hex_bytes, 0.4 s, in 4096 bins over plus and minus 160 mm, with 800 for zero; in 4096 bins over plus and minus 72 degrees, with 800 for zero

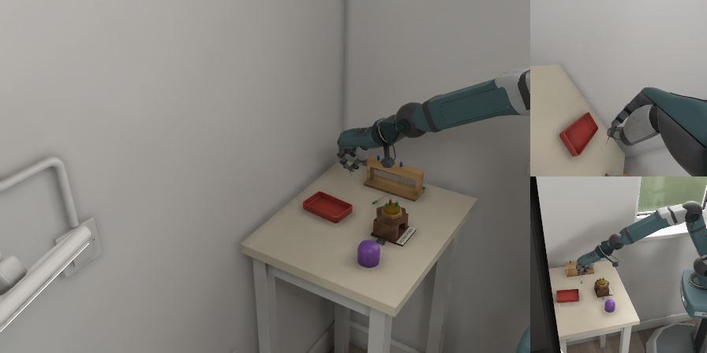R 169 755 1296, -7 94 34, -84 -24 49, 0, tips 16 39 124, 16 55 126, 6 45 63. Camera 923, -2 51 86, 100 5 0

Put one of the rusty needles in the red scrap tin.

8D99E3B8E77462D5C0FFF800800800800800800800800800
